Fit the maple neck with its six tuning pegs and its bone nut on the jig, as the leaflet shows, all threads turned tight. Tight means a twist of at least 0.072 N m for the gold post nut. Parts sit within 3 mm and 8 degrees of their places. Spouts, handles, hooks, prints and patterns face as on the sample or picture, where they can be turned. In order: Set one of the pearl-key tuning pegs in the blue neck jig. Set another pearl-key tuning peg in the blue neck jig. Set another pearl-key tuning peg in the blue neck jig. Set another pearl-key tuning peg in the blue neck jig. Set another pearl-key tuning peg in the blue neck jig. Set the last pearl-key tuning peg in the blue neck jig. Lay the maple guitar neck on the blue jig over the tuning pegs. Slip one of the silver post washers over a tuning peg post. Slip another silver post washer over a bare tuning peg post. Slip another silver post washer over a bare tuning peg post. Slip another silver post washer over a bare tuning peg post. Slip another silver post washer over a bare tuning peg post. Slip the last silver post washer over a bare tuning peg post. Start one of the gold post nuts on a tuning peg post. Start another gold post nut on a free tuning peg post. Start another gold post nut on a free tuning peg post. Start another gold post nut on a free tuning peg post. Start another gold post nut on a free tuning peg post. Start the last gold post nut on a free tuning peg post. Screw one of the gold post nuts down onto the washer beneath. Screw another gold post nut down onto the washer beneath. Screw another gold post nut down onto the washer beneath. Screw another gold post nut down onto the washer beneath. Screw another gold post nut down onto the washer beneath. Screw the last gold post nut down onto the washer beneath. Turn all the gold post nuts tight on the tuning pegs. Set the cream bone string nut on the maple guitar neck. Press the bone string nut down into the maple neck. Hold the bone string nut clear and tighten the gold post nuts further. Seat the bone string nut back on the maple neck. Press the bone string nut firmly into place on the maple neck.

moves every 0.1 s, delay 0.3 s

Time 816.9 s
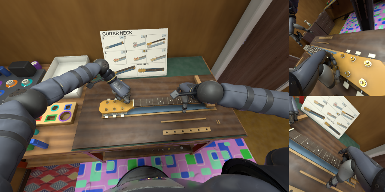C553 R545622334500600500494500600072t515487623i515606623m506544574r490540566l478539559e624570283 L470644348502600499416502554010t518471606i518435608m507457574r490460566l479461560e411577300 E491554

L500502500i501505500
L500502500t499501500i500505500
L500502500t499503500i500505500
Lt500503500i501505500
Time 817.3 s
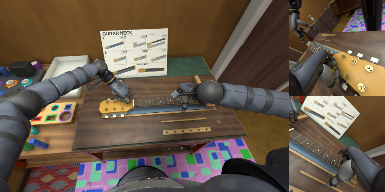C553 R545622334500600500494500600072t515487623i515606623m506544574r490540566l478539559e624570283 L470644348502600499412502547004t518467607i519440608m507457574r490460566l479461560e409576300 E491554

Lt501493497i502507496m500500499r500500499l500499499
Lt502483491i503513490m500500497r500500497l501500497
Lt503477487i504519485l501500497
Lm500500497r500500497l501499497
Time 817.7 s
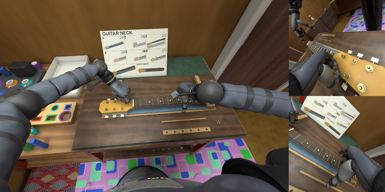C553 R545622334500600500494500600072t515487623i515606623m506544574r490540566l478539559e624570283 L471644348502600499412503547004t517469606i519444608m507457574r490460566l479461560e409577300 E491554

L500501500500501500500t503477486i505521484m500500497r500500497l501500497
L500501500500504500500i505522484m500500497r500500497l500500498
L500502500500509500500m500500497r500500497l500500498
L500502499500515500500
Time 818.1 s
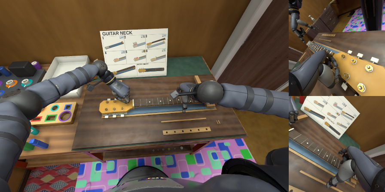C553 R545622334500600500494500600072t515487623i515606623m506544574r490540566l478539559e624570283 L471644348502600499412502547002t517466606i519443608m507456570r490460562l479460556e409577300 E491554

L500502499500519500500i505522483m500500497r500499497l500499498
L500502499500521500500
L499502498500522500500m500500497l500499498
L499502498500522500500m500499498r499499499
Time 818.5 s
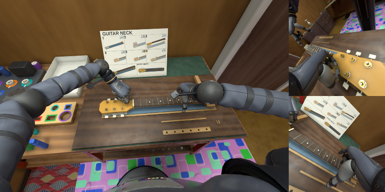C553 R545622334500600500494500600072t515487623i515606623m506544574r490540566l478539559e624570283 L470644348502600499421503561001t519466607i518443609m507456567r491460559l479460554e415576302 E491554

L498502498500521500500
L498502498500517500500
L498502498500513501500m500499499r500499499l500499499
L498502498500508501500
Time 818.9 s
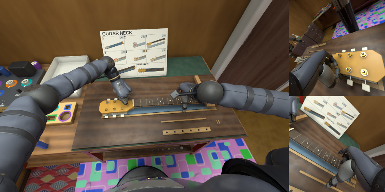C553 R545622334500600500494500600072t515487623i515606623m506544574r490540566l478539559e623570283 L470644347502600498446503584002t520466607i518443609m507456563r490458557l478459552e424576305 E491554

hold
hold
L498502499500498500500t499482490i504518488e497497500
L498502499500496500500t499494497i501507497
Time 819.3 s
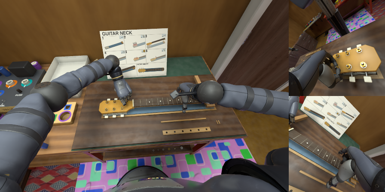C553 R545622334499600500494500600072t515487623i515606623m506544574r490540566l478539559e623570283 L470644347501600498456502590003t521466607i518443609m507455563r490458556l478458551e428575306 E491554

L499502500500495500500t500501500i500499500
L499502500500495500500t501502500i500498500
L499501500500496500500t501504500i500496500
L499500500t500505502i499496500
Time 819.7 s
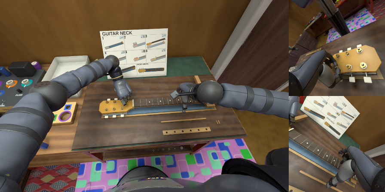C553 R545622334499600500494500600072t515487623i515606623m506544574r490540566l478539559e624570283 L471644347501600498453502588003t521467607i518443609m507455562r490458556l478458551e427575306 E491554

L500494500t498504500i499494499m500501505r500500503l500502504
L500488500t497500499i499496499m500502507r500501503l500501503
L496481498500496500500t497499499i500498499m500502507r500502507l501502506
L491476495500490500500t498503500i500496500m500500506r500501504l501500503
